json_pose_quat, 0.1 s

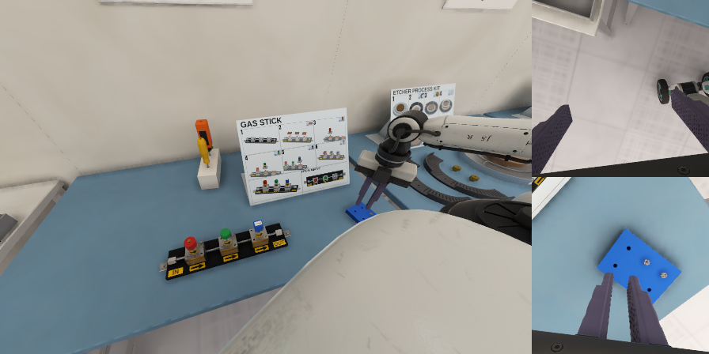R 204 -535 936, 0 1 -100, -97 -25 -1, 19. L 329 501 1210, 0 0 -100, 0 -100 0, 128. Base. Head -41 41. Camera 133 -55 1371, 56 -50 -66, -66 -75 0
{"right": {"position": [0.204, -0.535, 0.936], "rotation": [0.005, -0.791, 0.611, 0.002], "gripper": 0.019}, "left": {"position": [0.329, 0.501, 1.210], "rotation": [0.001, 1.000, 0.000, 0.000], "gripper": 0.128}, "base": [0.000, 0.000, 0.000], "head": [-0.721, 0.722]}

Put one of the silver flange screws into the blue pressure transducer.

{"right": {"position": [0.185, -0.569, 0.929], "rotation": [0.001, -0.791, 0.611, 0.001]}, "head": [-0.720, 0.721]}
